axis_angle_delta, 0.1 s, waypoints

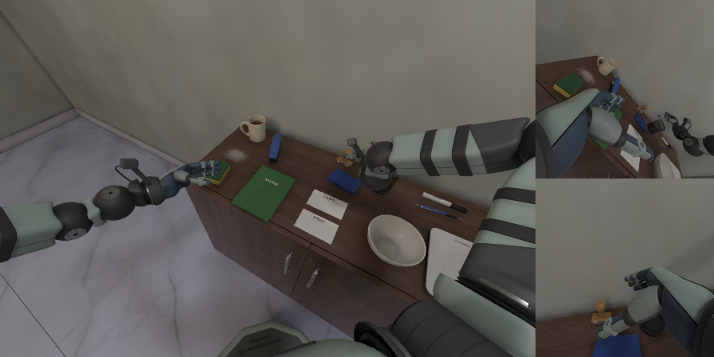R 546 -432 950, 79 1 -61, 15 -97 18, 81, tips 13 -10 103, 18 89 104, 3 90 105, -11 90 102. L 491 29 1026, -21 -98 2, -91 20 37, 81, tips 13 10 103, 18 -89 104, 3 -89 105, -11 -90 102. Camera 130 -20 1395, 63 -16 -76, -24 -97 0

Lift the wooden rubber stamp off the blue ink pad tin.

right position: -0.4 -3.0 1.4; rotation: -0.20 -0.29 -0.93 6.5
left position: 0.0 0.1 0.0; rotation: -0.22 -0.98 0.00 0.1
